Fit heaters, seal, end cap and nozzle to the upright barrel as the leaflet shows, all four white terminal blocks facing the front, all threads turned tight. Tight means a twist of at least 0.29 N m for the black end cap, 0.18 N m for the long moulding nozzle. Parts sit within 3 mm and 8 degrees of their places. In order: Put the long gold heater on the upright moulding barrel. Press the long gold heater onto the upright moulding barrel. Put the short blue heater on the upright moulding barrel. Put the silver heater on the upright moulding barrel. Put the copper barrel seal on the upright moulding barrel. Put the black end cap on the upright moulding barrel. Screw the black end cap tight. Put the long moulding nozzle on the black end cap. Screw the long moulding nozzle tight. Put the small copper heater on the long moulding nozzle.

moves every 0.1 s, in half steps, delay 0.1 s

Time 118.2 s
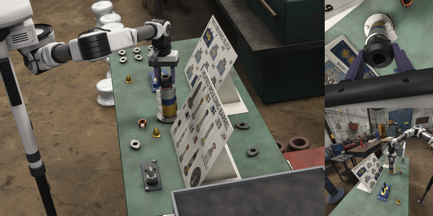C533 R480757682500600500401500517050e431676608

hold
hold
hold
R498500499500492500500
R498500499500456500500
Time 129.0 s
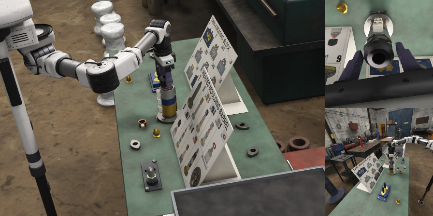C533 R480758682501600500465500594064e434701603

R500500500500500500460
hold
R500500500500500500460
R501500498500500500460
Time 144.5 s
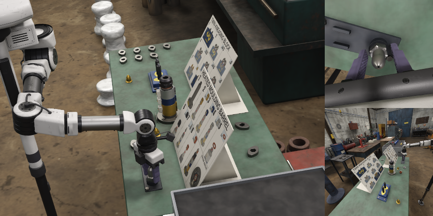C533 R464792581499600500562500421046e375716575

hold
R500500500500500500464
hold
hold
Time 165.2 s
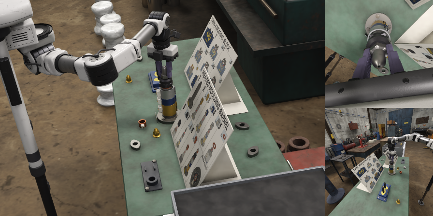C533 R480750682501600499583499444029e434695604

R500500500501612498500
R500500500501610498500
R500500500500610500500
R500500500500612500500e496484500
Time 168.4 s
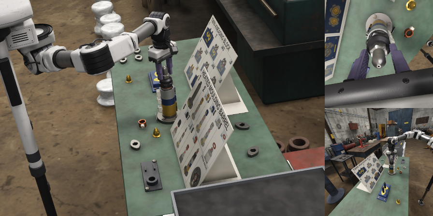C533 R480750682501600499447500415041e432686605

R500500500500392500500
R501500498500392500500
R501500498500392500500
R500500500500392500500
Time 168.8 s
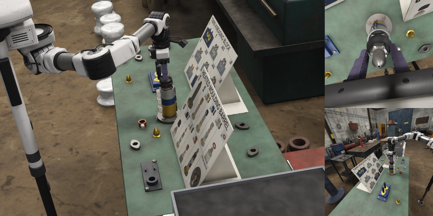C533 R480750682501600499513499401041e433690604

R500500500500392500500
R500500500500392500500
R500500500500392500500
R500500500500392500500
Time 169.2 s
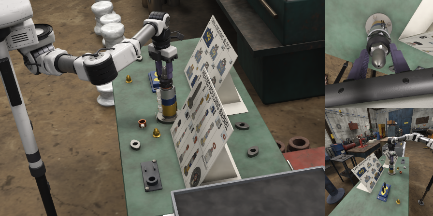C533 R480750682501600500585499447041e434695604

R500500500500416500500
R500500500500458500500
R500500500500488500500
hold
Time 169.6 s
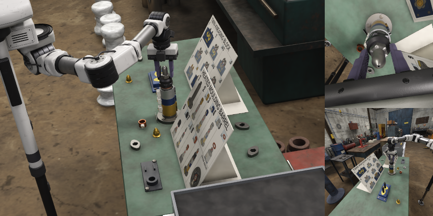C533 R480750682500600500599499483041e434696604

R500500500500500500460
hold
hold
hold
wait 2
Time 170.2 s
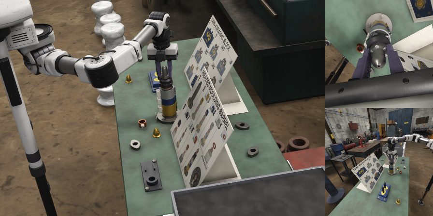C533 R480750682500600500599500483029e434696604

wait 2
R500500500500524500500e502506501
R500500500500564500500
R500500500500592500500
R500500500500602500500
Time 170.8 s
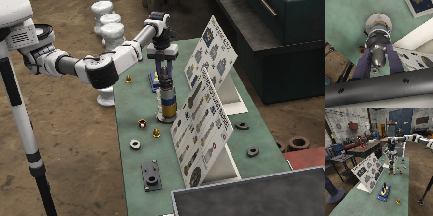C533 R480750682500600500589499455029e434696604

R500500500500604500500
R500500500500606500500
R500500500500606500500
R500500500500604500500e497486501
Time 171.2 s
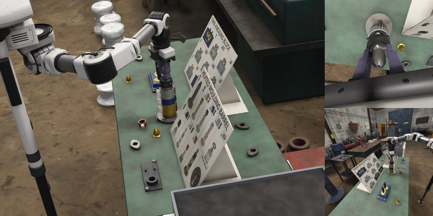C533 R480750682501600499543499410029e433692604

R500500500500604500500
R500500500500604500500
R500500500500604500500
R500500500500604500500
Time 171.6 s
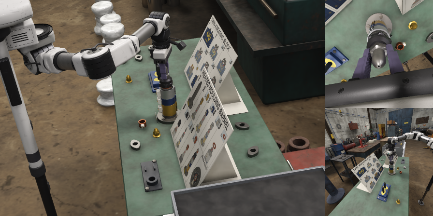C533 R480750682501600499460500408029e432687605

R500500500500604500500
R500500500500604500500e497482505
R500500500501594498500
R500500500501574498500
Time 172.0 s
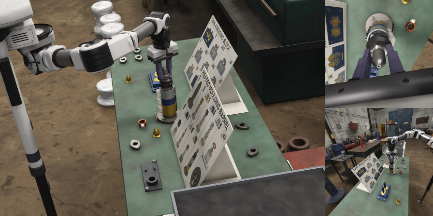C533 R480750682500600499412500452029e432683605

R500500500500554500500
R500500500500538500500
R499500502500524500500
R500500500
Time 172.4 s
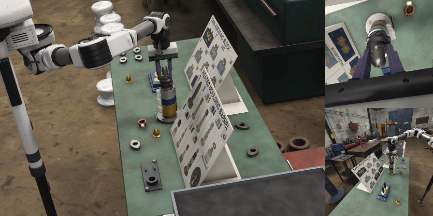C533 R480750682501600499400501492030e431680606

hold
hold
R500500500500506500511
hold
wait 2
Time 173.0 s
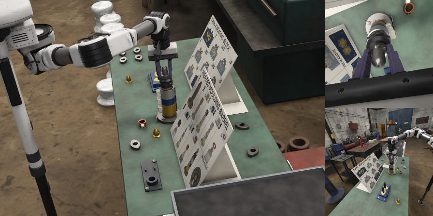C533 R480750682501600499400501494030e431680606

hold
hold
R500488500
R500468500
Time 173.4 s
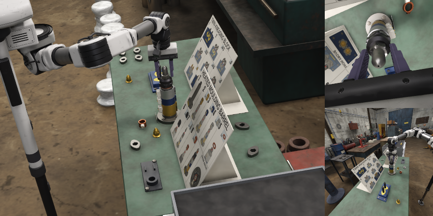C533 R480749682501600499400501496041e431680606

R498442499500498500500
R492420498500494500500e484476496
R471424487500476500500e482508478
R436448472500446500500e467528454
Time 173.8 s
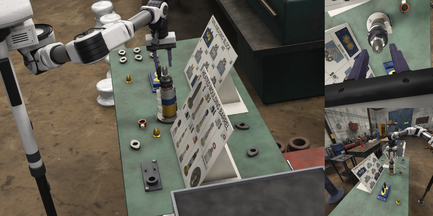C533 R477735681501600499401501489041e428677605

R412476462500424500500
R400492458500414500500
R397500459499412502500e434522444
R397502459499412502500e432526448
